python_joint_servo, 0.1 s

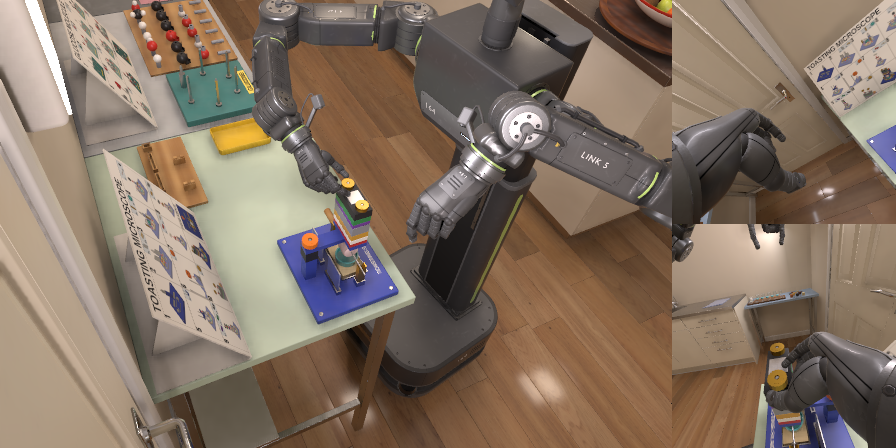R joints 87 43 -92 104 136 -48 1, 412 5 245, -65 41 -65, 54 84 0, 23, tips 12 16 104, 12 66 105, 5 37 62, -8 34 55, -18 33 49. L joints 143 66 -111 112 95 -81 43, 472 279 420, 0 0 -100, -100 4 0, 33, tips 13 -8 105, 12 -70 105, 5 -37 62, -9 -34 56, -18 -32 50. Torso joints 740. Base. Camera 926 606 1046, -41 -50 -76, -81 58 6
right.servo_j([1.524, 0.744, -1.601, 1.824, 2.382, -0.833, 0.013])
right.gripper.move(0.023)
right.move_thumb(0.012, 0.016, 0.104)
right.move_index(0.012, 0.066, 0.105)
right.move_middle(0.005, 0.037, 0.062)
right.move_ring(-0.008, 0.034, 0.055)
right.move_little(-0.018, 0.033, 0.049)
left.servo_j([2.503, 1.148, -1.945, 1.958, 1.655, -1.406, 0.749])
left.gripper.move(0.033)
left.move_thumb(0.013, -0.008, 0.105)
left.move_index(0.012, -0.070, 0.105)
left.move_middle(0.005, -0.037, 0.062)
left.move_ring(-0.009, -0.034, 0.056)
left.move_little(-0.018, -0.032, 0.050)
torso.move(0.740)
base.move(0.000, 0.000, 0.000)

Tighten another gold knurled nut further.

right.servo_j([1.486, 0.639, -1.547, 1.666, 2.451, -1.061, -0.155])
right.move_thumb(0.013, 0.016, 0.104)
right.move_index(0.011, 0.066, 0.105)
right.move_little(-0.018, 0.032, 0.049)
left.servo_j([2.504, 1.148, -1.945, 1.959, 1.656, -1.407, 0.749])
left.move_thumb(0.013, -0.008, 0.104)
left.move_little(-0.017, -0.032, 0.049)
